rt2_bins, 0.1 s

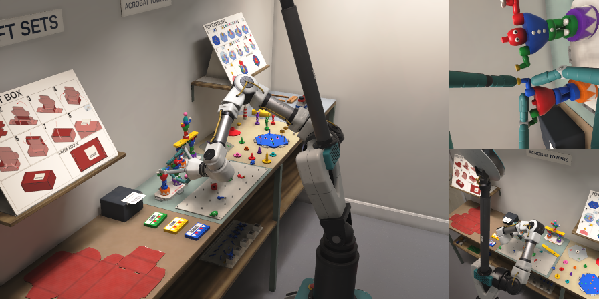R 723 64 102, 97 -14 -22, -7 66 -75, 24, tips 0 -18 167, 16 9 168, -16 9 168. Camera -228 1682 1002, 35 -84 -40, -92 -39 0

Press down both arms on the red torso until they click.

0 124 129 129 128 128 128 219 128 128 128 128 128 128 128 128 128
